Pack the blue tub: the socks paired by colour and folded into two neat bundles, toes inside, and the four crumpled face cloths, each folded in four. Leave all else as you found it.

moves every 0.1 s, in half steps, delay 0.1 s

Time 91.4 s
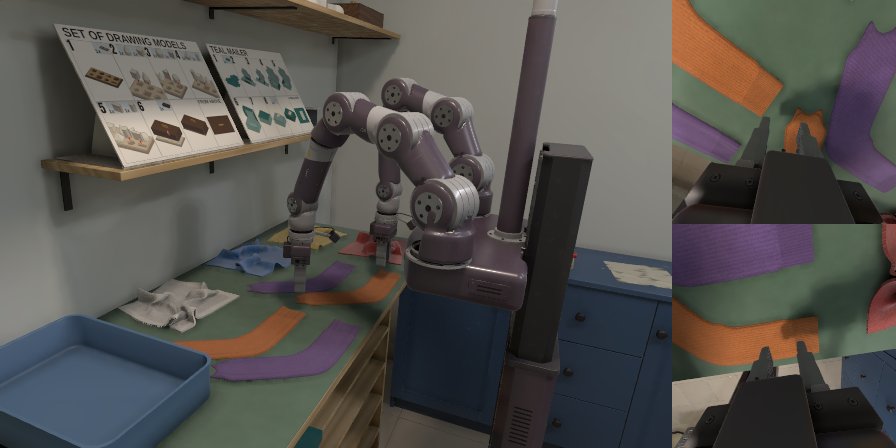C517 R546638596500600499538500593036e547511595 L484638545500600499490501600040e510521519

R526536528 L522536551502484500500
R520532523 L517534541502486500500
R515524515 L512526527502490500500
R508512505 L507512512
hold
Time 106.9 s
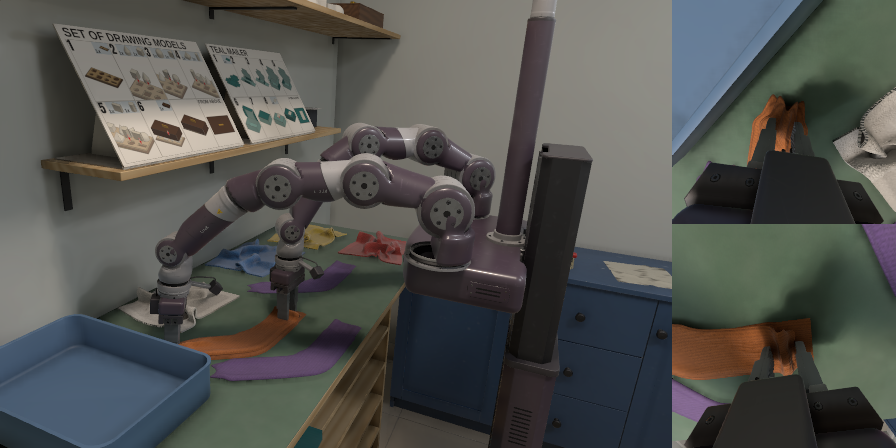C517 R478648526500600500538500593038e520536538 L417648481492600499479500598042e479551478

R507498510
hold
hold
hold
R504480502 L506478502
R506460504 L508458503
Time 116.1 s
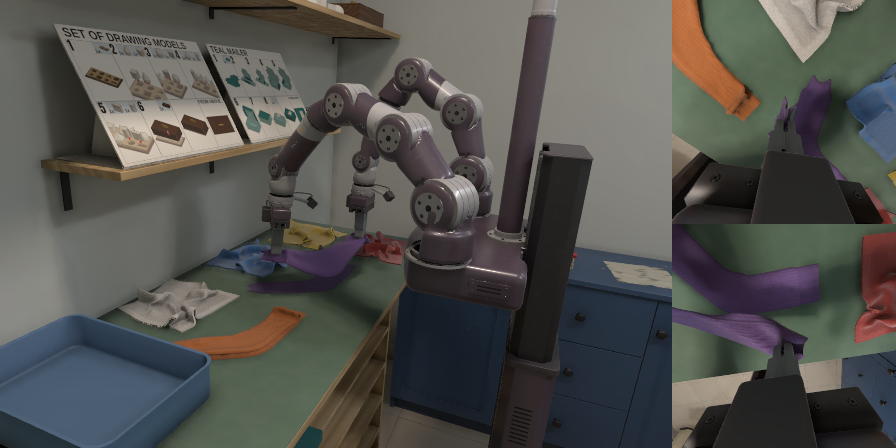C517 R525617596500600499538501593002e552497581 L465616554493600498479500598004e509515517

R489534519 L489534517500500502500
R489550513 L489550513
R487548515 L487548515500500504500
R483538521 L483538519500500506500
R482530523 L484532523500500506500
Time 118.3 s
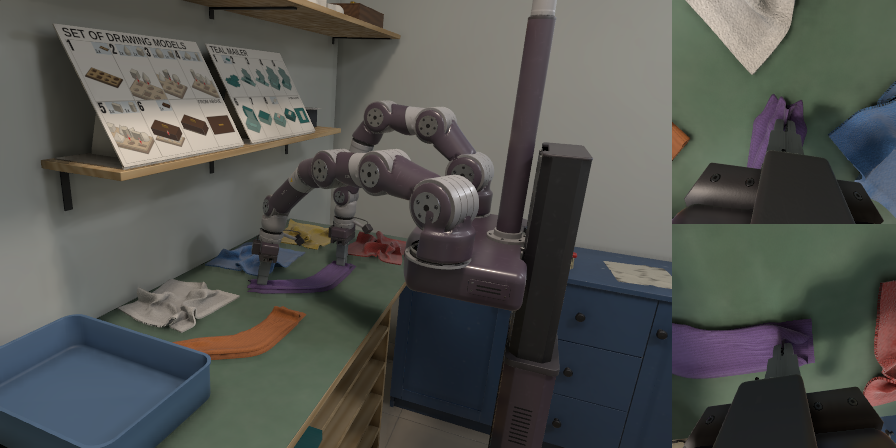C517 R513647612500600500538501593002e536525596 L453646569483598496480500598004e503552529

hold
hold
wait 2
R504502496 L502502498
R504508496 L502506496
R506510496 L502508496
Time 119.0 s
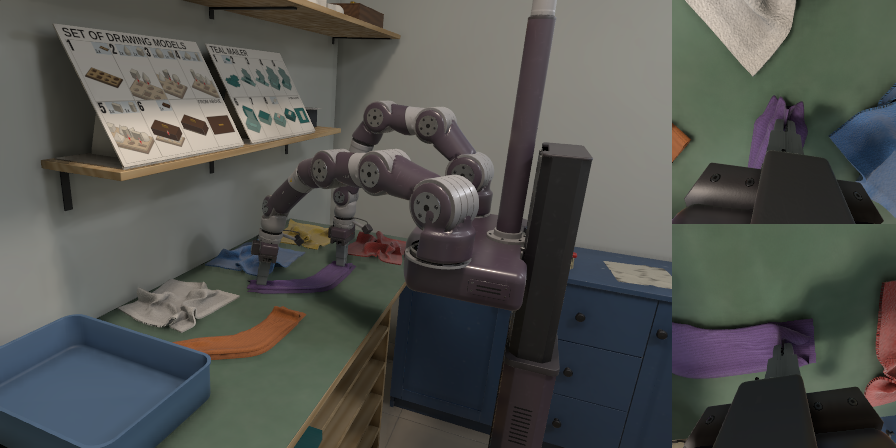C517 R513647611500600499538501593002e535526596 L453647569483598496480500598004e503552529

R506510498 L502506496
L502504496
hold
hold
hold
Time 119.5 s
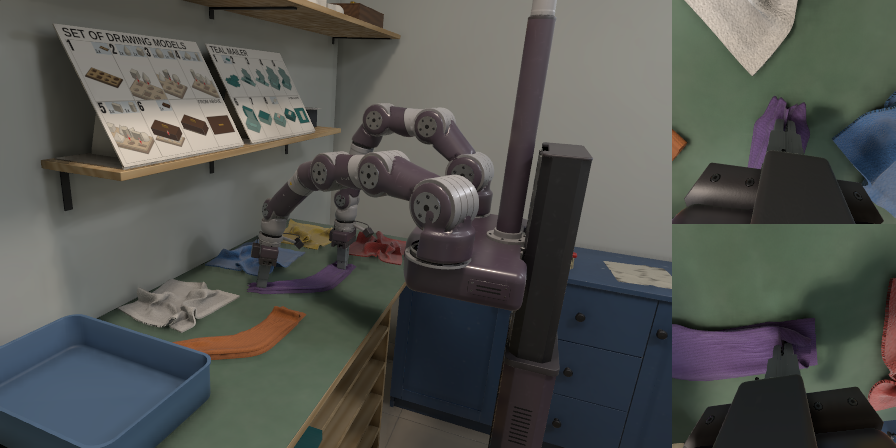C517 R514649611500600499538501593002e535527597 L453649569483598497480500598004e503553529

R502498502500500500528 L502498498500500500540
R505498508 L502498498500500500540
R507498510 L502498498500500500538
R505498510
hold
R502498500
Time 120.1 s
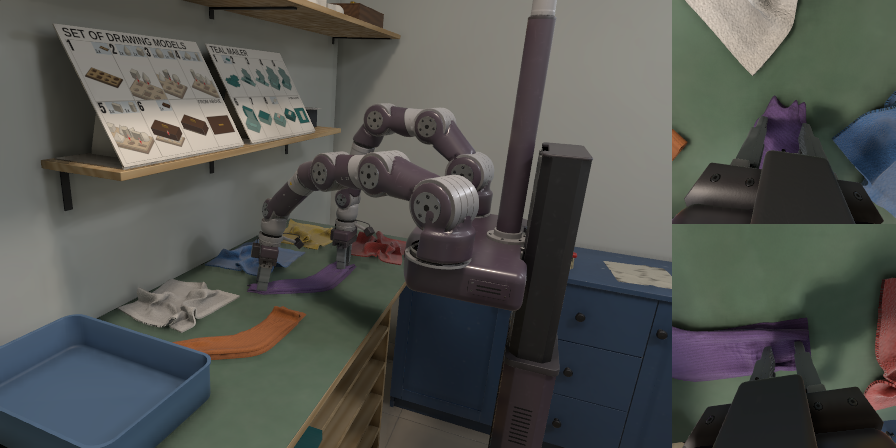C517 R514649614500600499538501593030e536527598 L453648569483598496480500598046e503553529

hold
hold
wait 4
R502482498 L502478498500506500500
R502466500 L502460498500514500500
R502468500 L502462496502522500500
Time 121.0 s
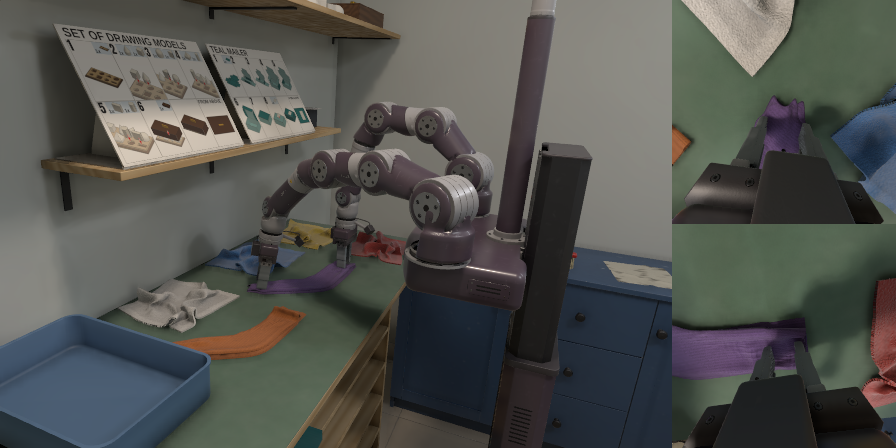C517 R514646614500600499538501593030e537524598 L453644569483598497485500599046e503549528

R502478500 L502476496502528500500
R502490500 L500488496502532498500
R502496502498500500500 L500496498502534498500
R502498502 L500498498502532498500
R504498502498500502500 L500496498502532498500
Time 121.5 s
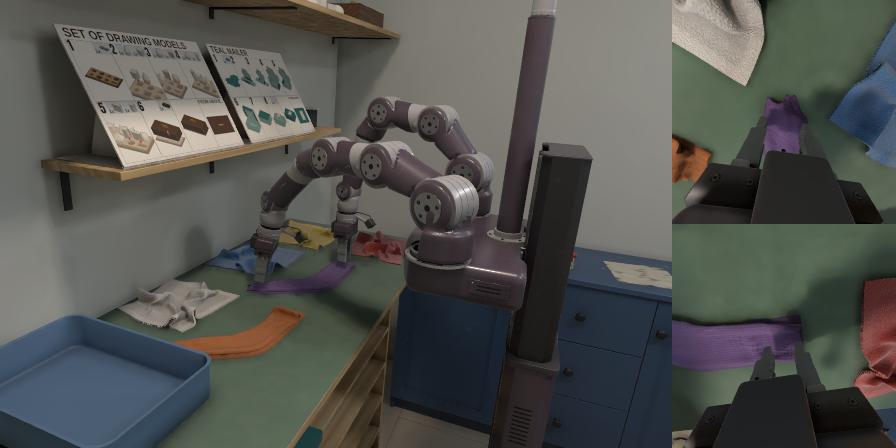C517 R515643615500600498538502593030e538522598 L453641569484599504515498599046e502544526

R504498500498500502500 L500498496502534498500
R502498500498500500500 L500498496502534500500
R502498502498500500500 L498498496502532500500
R502498502498500502500 L498498496502532498500
R502498502498500502500 L498498498504532498500
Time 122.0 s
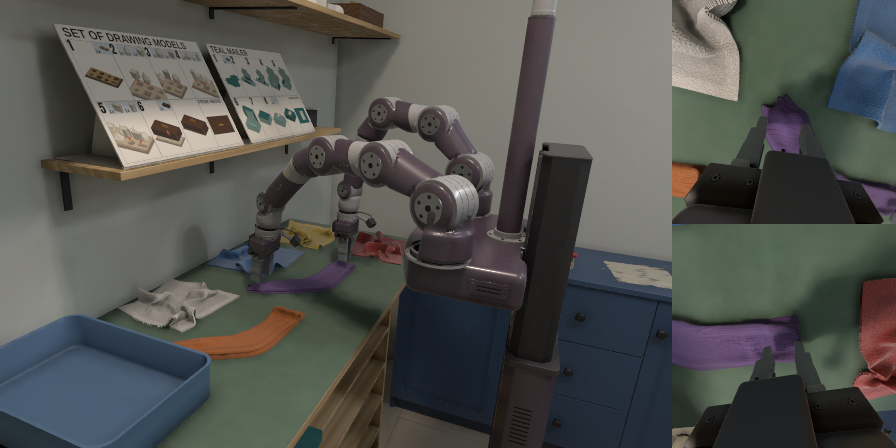C517 R515643616498600496538504593030e539523599 L452641568487599510545497589046e500543524

R502498504498500500500 L498500498504532498500
R504498504498500500500 L498500496502532498500
R504498502498500500500 L498498496502532498500
R504498502498500502500 L498498496502534500500
R504498504498500502500 L496500496504534500500
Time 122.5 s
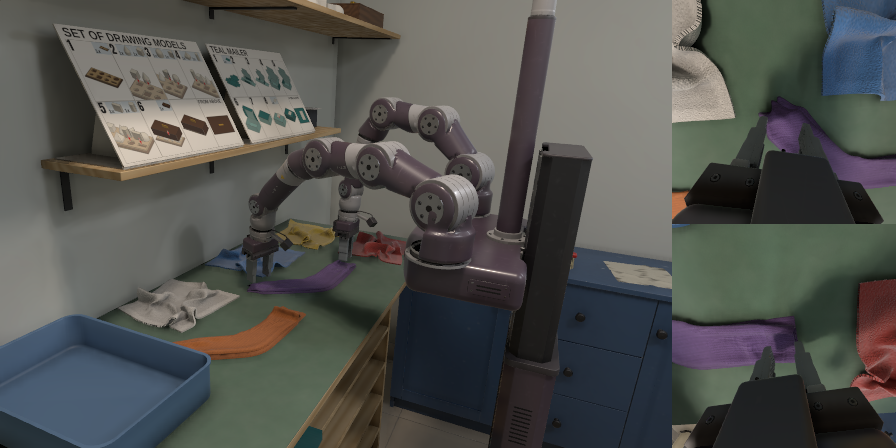C517 R516643617497600494538507592030e541523601 L451642568493599515570494571046e498545522

R504498504498500500500 L496500496504532498500
R502498502498500500500 L496500496502532498500
R502498504498500502500 L496500498502532498500
R502498504498500502500 L496500498502532498500
R504496504498500500500 L496502496502534500500
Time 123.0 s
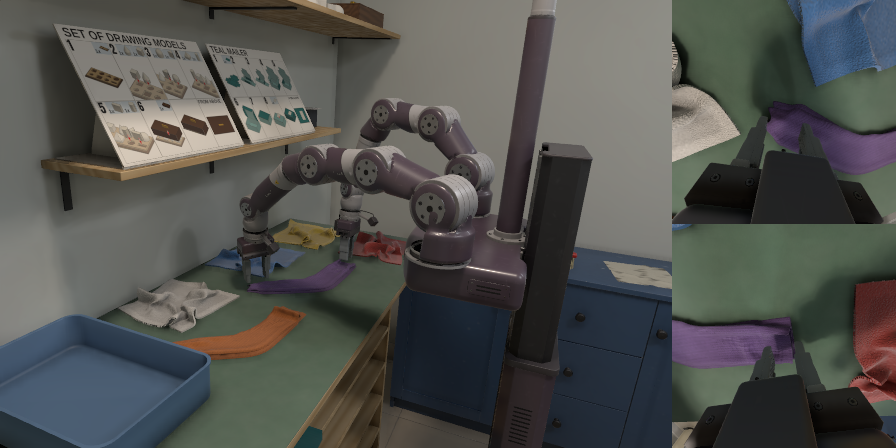C517 R516643619496600492538509592030e542523603 L449642568500598518589491545046e495549520

R504498504498500500500 L494502494502532500500
R504498504 L494500496502526498500
R502498502498500500500 L498500496502518498500
L500498498502508500500
hold
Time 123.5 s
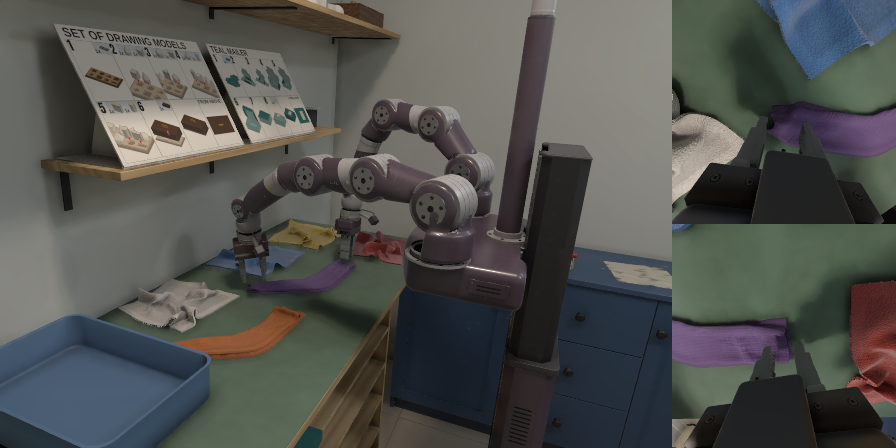C517 R517643620496599490538511592030e542524604 L448643568505598519596490526046e494554519

hold
hold
L502502496500500500504
L502508496
L502512496
L500514496
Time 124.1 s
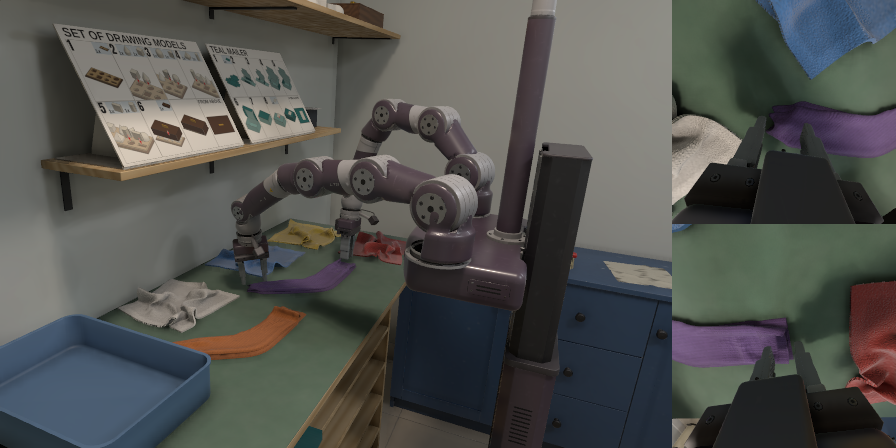C517 R517643620496599490538511592030e542524604 L448645568505598519596490526050e494556519

L500518496
L502518496
L502512496
L502508496
hold
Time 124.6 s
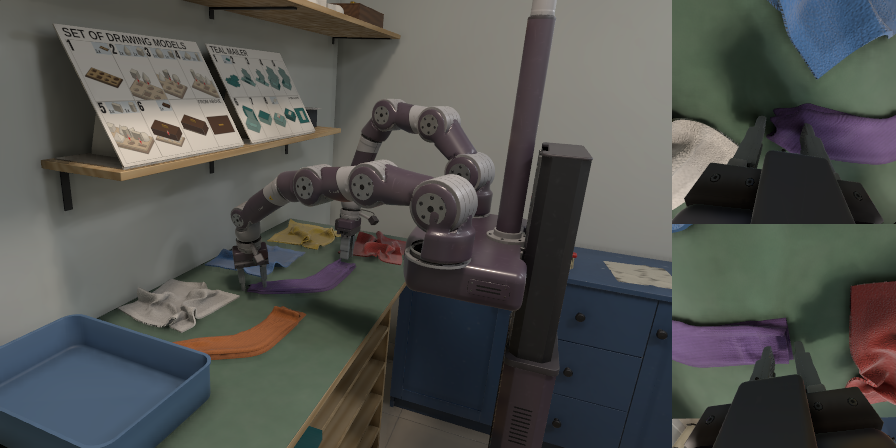C517 R517643620496599490538511592030e542524604 L448649568505598519596490526050e494560519

hold
hold
L502502498500500500496
L504502498
L506500500502500500496
L508500499
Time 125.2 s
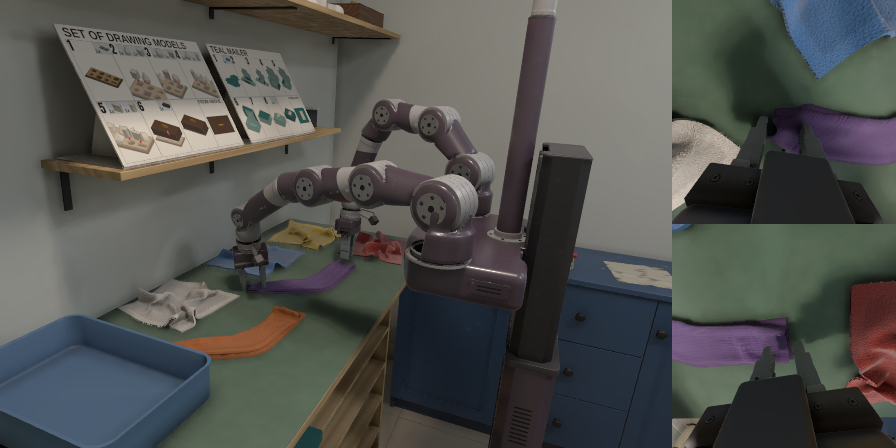C517 R517643620496599490538511592030e542524604 L448649568505598519596490526043e494560519

L510500499500500500496
L510500499
L510500499500500498496
hold
L508500499500502500496
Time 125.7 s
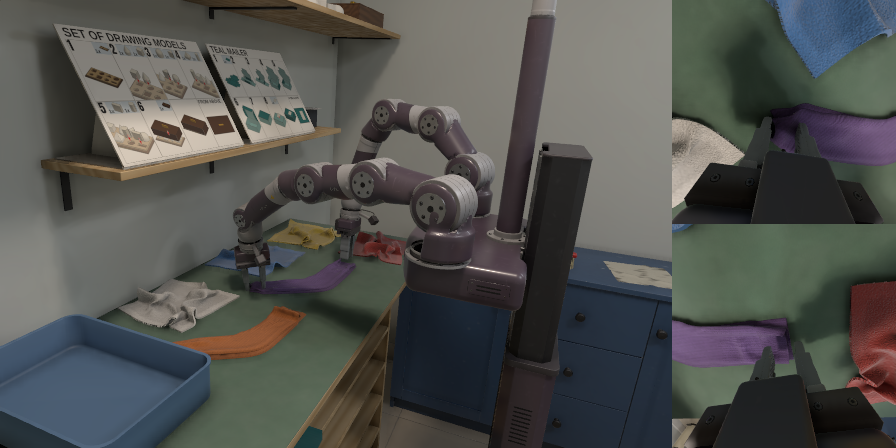C517 R517643620496599490538511592030e542524604 L449649568505598519596490526035e494559520

L508500499
R502498498 L508500499502500500496
L508498499
L506498500500500500496
L506500500
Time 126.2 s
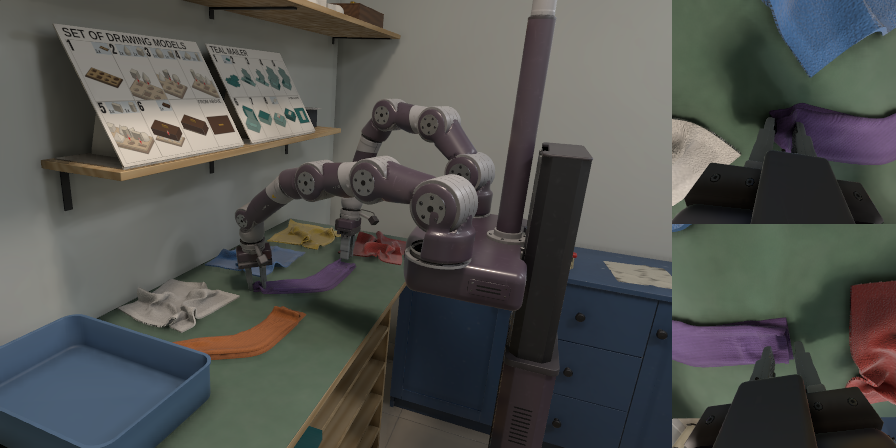C517 R517643620496599490538511592030e542524604 L450649568505598520596490525024e495557520

L506500498500500500496
L506498498
L506500498500500500496
L506500500
L506500498500500500496
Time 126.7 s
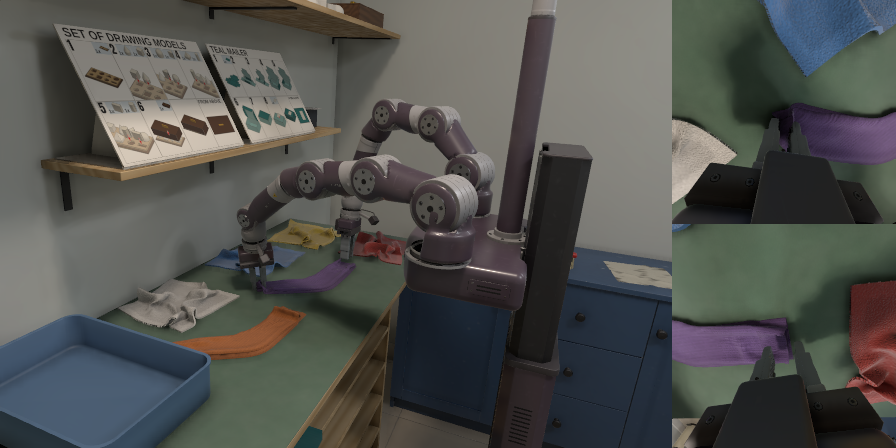C517 R517643620496599490538511592030e542524604 L451649569505598519596490525016e495557520

L506500498
L504500498502500500497
hold
L502500498500500500497
hold
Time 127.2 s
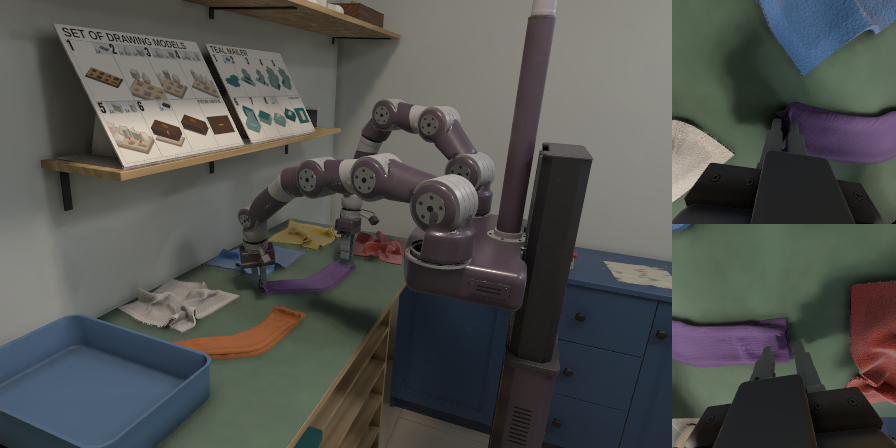C517 R517643620496599490538511592030e542524604 L452649569505598520596490525007e495556521

L500500496500500500497
hold
hold
L504492498498498506500
L508482499497498510500
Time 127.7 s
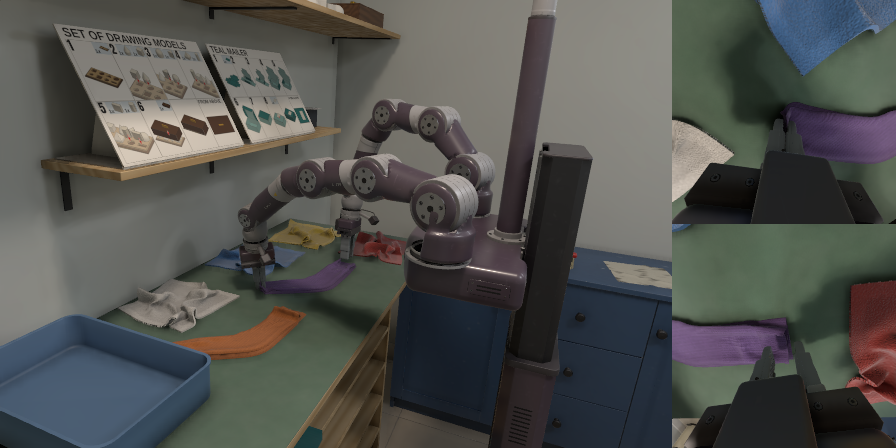C517 R517643620496599490538511592030e542524604 L452649569505598519596490525005e496554521

L514470501497498514504
L518460503495496520500
L524458500491494521500
L528462502491494521500
L528466502489494521500
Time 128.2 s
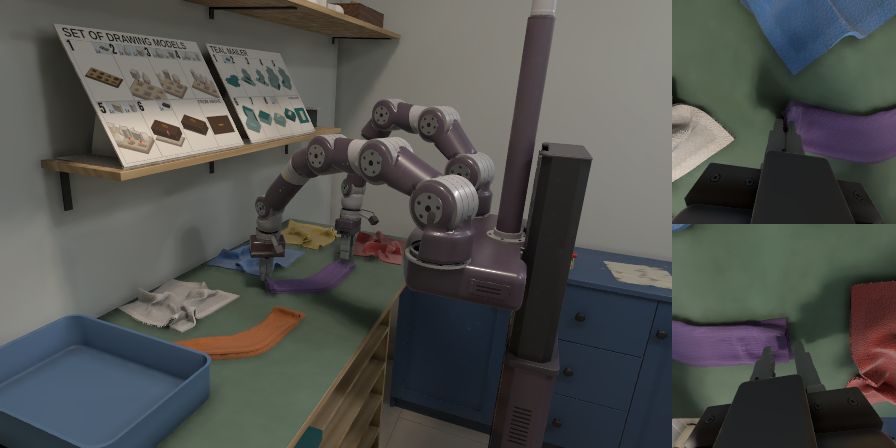C517 R517643620496599490538511592030e542524604 L457641570488598514595507529005e503538525

L530470502489492521500
L534476504487492521500
L536482505487492521500
L538488505487492521500
L540492505487494521500
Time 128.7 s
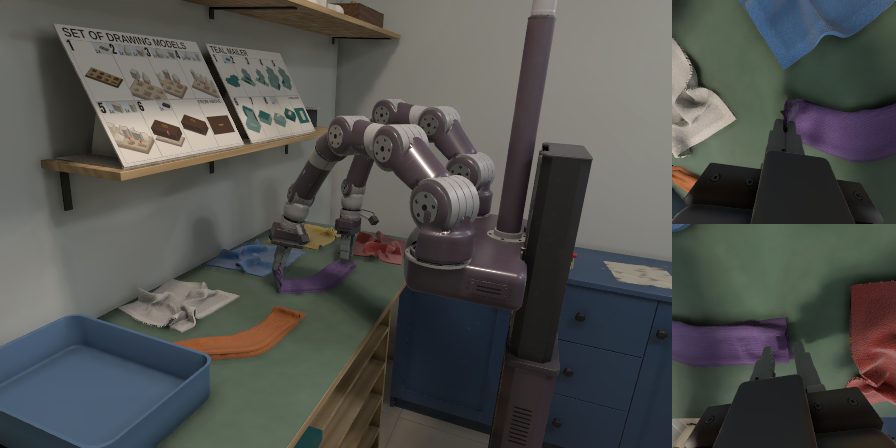C517 R517643620496599490538511592030e542524604 L466634571468595502590529534005e515531530

L538494505487494519500
L539496507487494519500
L537504509487494519500
L537512509487494517500
L535518510489494515500
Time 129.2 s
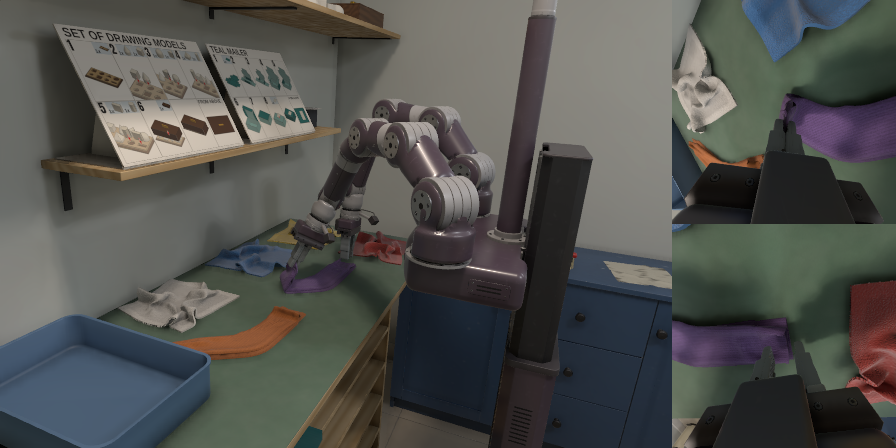C517 R517643620496599490538511592030e542524604 L477635574452587489581549533005e527536538

L533524510489496515500
L531528508489496511500
L528528506491496509500
L520526503494498506500
L514520501496498504500
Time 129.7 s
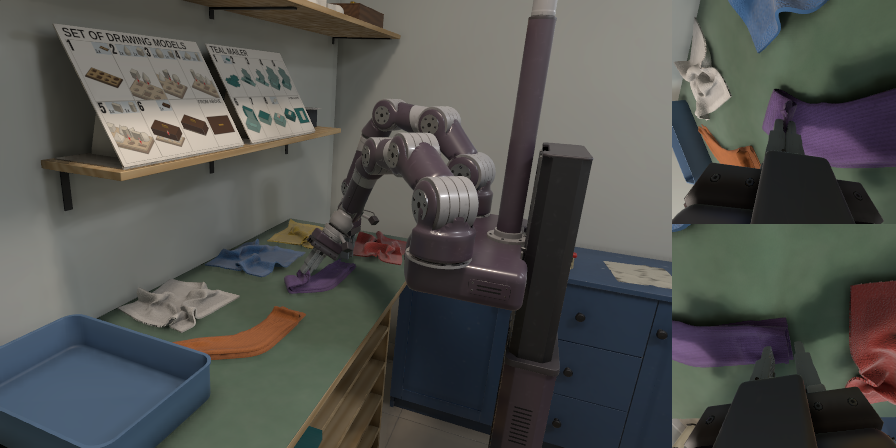C517 R517643620496599490538511592030e542524604 L485642577444580478573561531005e534548543

L508510499
hold
hold
hold
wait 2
L506498500500500500517
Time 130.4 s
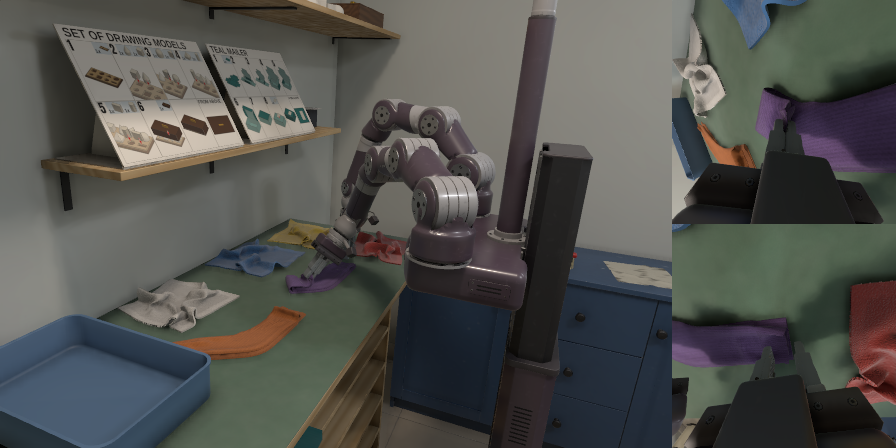C517 R517643620496599490538511592030e542524604 L486644577443579476572562531005e534550544

L510498503
Re502502500 L512500503e505500510
L512500501e505498510
L508498499e504500504
Le500502502
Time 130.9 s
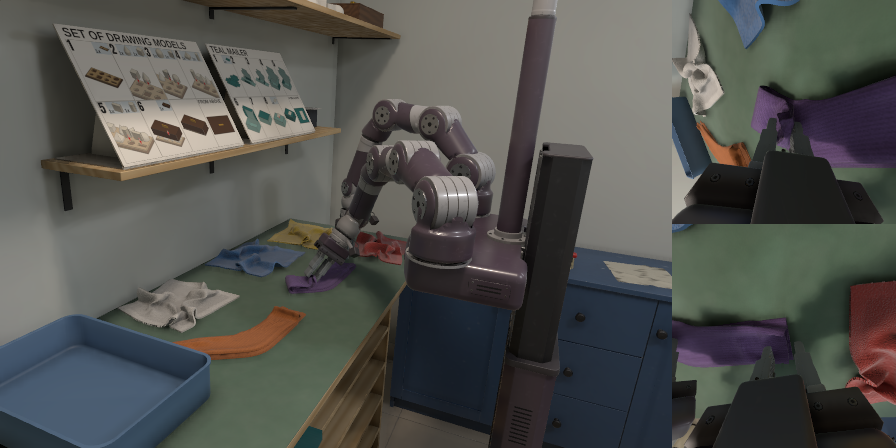C517 R517643620496599490538511592030e542524604 L488644579443579476572562531022e536550545

L502498498
hold
L504496500
L518492505500500498500
L533486510502500496500
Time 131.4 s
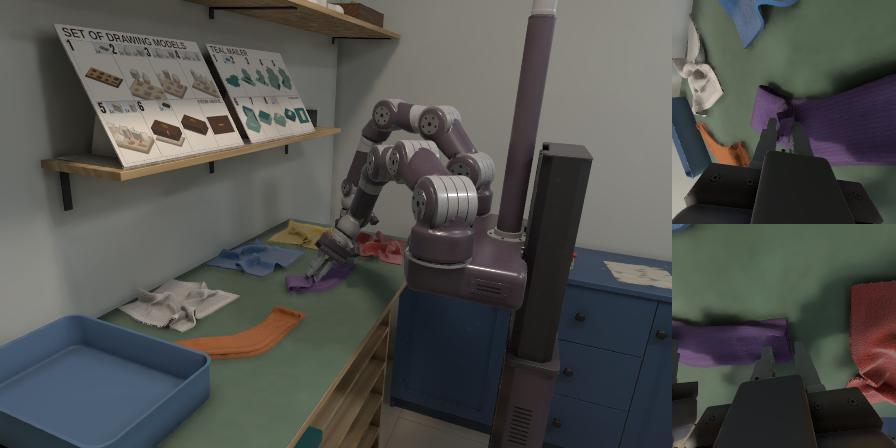C517 R517643620496599490538511592030e542524604 L490644579444579476573561531022e536549546

L538476505504500494500
L538466497503500490500
L525454478507500483500
L509448457509500479500
L496450446508500477500
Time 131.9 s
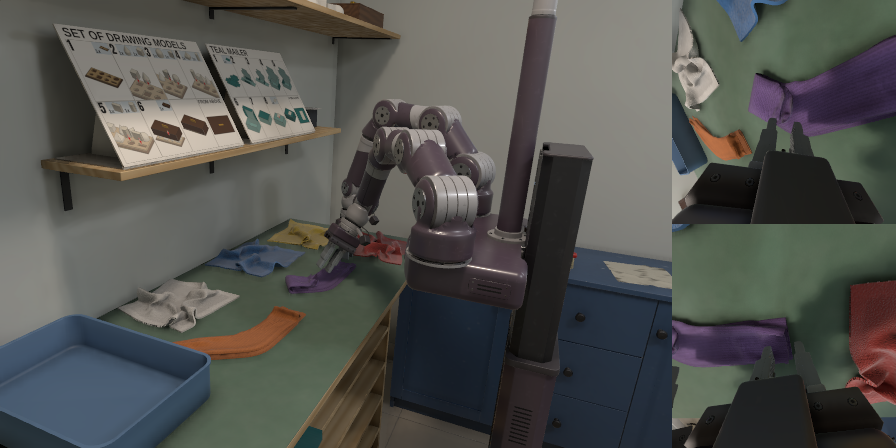C517 R517643620496599490538511592030e542524604 L497634577453586481580550533022e537533542

L488456441508498477500
L482468443508498477500
L480478445508498475500
L478482443508500475500
L478484441508500477500
